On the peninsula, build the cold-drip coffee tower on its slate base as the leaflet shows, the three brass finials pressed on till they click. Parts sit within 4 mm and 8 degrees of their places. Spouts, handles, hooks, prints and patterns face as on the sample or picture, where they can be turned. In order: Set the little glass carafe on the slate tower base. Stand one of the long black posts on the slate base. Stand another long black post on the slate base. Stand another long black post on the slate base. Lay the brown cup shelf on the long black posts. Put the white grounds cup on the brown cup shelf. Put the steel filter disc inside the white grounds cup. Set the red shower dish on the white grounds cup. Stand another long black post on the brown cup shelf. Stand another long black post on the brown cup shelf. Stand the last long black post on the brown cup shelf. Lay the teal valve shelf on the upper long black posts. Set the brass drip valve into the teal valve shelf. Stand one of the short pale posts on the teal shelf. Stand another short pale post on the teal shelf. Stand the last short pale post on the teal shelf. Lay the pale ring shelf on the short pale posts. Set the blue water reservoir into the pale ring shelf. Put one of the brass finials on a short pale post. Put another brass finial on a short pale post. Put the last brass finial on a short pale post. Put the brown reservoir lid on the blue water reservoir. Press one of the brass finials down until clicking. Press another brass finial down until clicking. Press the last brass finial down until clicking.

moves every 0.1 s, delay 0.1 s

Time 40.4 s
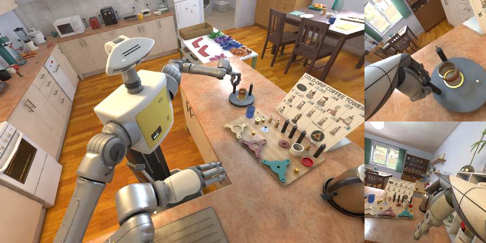C545 R501631311545577545585448504104t509490633i525612635m507613635r489613631e392646246 L583704533502600501412502453012t516463633i526436635m506434635r489453560e471649532

L499511500t500470487m500516493
L499510500t500469486m499516492
L499508501t500469486i497516494
L498507501t500469486
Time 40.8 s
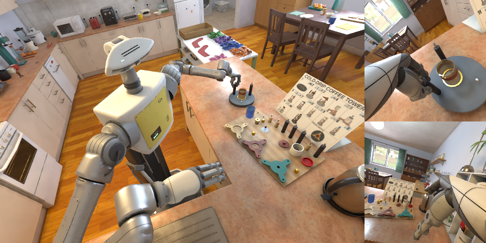C545 R501631311545577546585448504104t509490633i525612635m507613635r489613631e392646246 L583706533502600502412503453012t516463633i525436635m507434635r489453560e471651531

Lt500469486
Lt499469486i497517493m499517492
Lt499469486
Lt499469486
L498505501t499484494i499509497m500509496
L498501501t500501500i500500501m501500500
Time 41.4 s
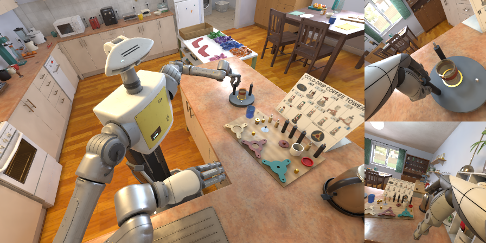C545 R501631311545577546585448504104t509490633i525612635m507613635r489613631e392646246 L583706533502600502412503453012t516463633i525435635m506434635r489453560e471652531

L499499501i500499500m500499500
L499499501
Lt500499500i500499499m500499500
L498498500t500500499i500499500m500499500
